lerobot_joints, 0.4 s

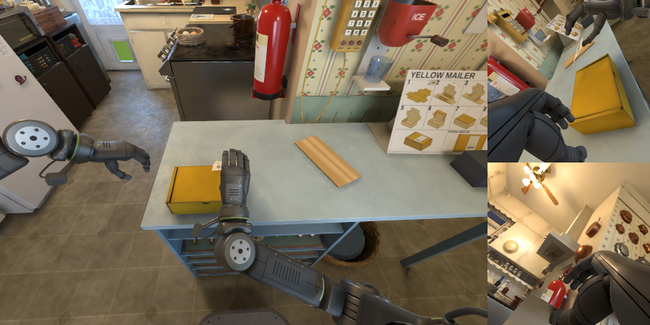R joints 14 12 -63 122 100 67 -105, 460 30 986, 95 5 -32, 32 -9 94, 39, tips 13 14 105, 18 65 105, 3 65 105, -11 66 102, -23 67 92. L joints 68 78 -69 112 110 -52 -38, 472 271 948, 6 -12 -99, -47 87 -13, 34, tips 13 -16 104, 17 -63 106, 3 -62 106, -10 -62 102, -23 -63 92. Torso joints 680. Base. Head -3 48. Camera 141 8 1349, 66 -4 -75, -5 -100 1
{"right_j1.pos": 14.4, "right_j2.pos": 11.7, "right_j3.pos": -63.2, "right_j4.pos": 121.5, "right_j5.pos": 100.1, "right_j6.pos": 66.8, "right_j7.pos": -104.6, "right_grip.pos": 48, "right_thumb_x.pos": 12.5, "right_thumb_y.pos": 13.6, "right_thumb_z.pos": 104.6, "right_index_x.pos": 17.5, "right_index_y.pos": 65.2, "right_index_z.pos": 105.2, "right_middle_x.pos": 3.4, "right_middle_y.pos": 65.0, "right_middle_z.pos": 105.3, "right_ring_x.pos": -10.6, "right_ring_y.pos": 65.8, "right_ring_z.pos": 102.3, "right_little_x.pos": -23.3, "right_little_y.pos": 66.8, "right_little_z.pos": 91.9, "left_j1.pos": 67.7, "left_j2.pos": 78.3, "left_j3.pos": -69.5, "left_j4.pos": 111.8, "left_j5.pos": 110.4, "left_j6.pos": -52.3, "left_j7.pos": -37.5, "left_grip.pos": 42, "left_thumb_x.pos": 12.5, "left_thumb_y.pos": -16.4, "left_thumb_z.pos": 104.4, "left_index_x.pos": 17.5, "left_index_y.pos": -63.1, "left_index_z.pos": 105.6, "left_middle_x.pos": 3.1, "left_middle_y.pos": -62.0, "left_middle_z.pos": 105.7, "left_ring_x.pos": -10.2, "left_ring_y.pos": -61.8, "left_ring_z.pos": 102.5, "left_little_x.pos": -23.0, "left_little_y.pos": -63.4, "left_little_z.pos": 91.9, "t1.pos": 680.5, "forward.pos": 0.0, "left.pos": 0.0, "turn_left.pos": 0.0, "pan.pos": -2.8, "tilt.pos": 48.0}

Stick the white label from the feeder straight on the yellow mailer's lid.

{"right_j1.pos": 14.9, "right_j2.pos": 6.3, "right_j3.pos": -68.6, "right_j4.pos": 106.6, "right_j5.pos": 88.2, "right_j6.pos": 69.1, "right_j7.pos": -91.9, "right_grip.pos": 48, "right_thumb_x.pos": 12.6, "right_thumb_y.pos": 13.7, "right_thumb_z.pos": 104.6, "right_index_x.pos": 17.2, "right_index_y.pos": 65.1, "right_index_z.pos": 105.1, "right_middle_x.pos": 3.4, "right_middle_y.pos": 65.6, "right_middle_z.pos": 105.1, "right_ring_x.pos": -10.5, "right_ring_y.pos": 65.9, "right_ring_z.pos": 102.3, "right_little_x.pos": -23.7, "right_little_y.pos": 66.8, "right_little_z.pos": 92.0, "left_j1.pos": 71.8, "left_j2.pos": 69.2, "left_j3.pos": -75.1, "left_j4.pos": 114.4, "left_j5.pos": 95.9, "left_j6.pos": -47.3, "left_j7.pos": -19.2, "left_grip.pos": 16, "left_thumb_x.pos": 13.9, "left_thumb_y.pos": -36.4, "left_thumb_z.pos": 99.9, "left_index_x.pos": 17.5, "left_index_y.pos": -51.2, "left_index_z.pos": 102.7, "left_middle_x.pos": 3.1, "left_middle_y.pos": -55.7, "left_middle_z.pos": 103.7, "left_ring_x.pos": -10.3, "left_ring_y.pos": -59.2, "left_ring_z.pos": 102.5, "left_little_x.pos": -23.0, "left_little_y.pos": -60.7, "left_little_z.pos": 91.9, "t1.pos": 680.4, "forward.pos": 0.0, "left.pos": 0.0, "turn_left.pos": 0.0, "pan.pos": -2.8, "tilt.pos": 48.0}
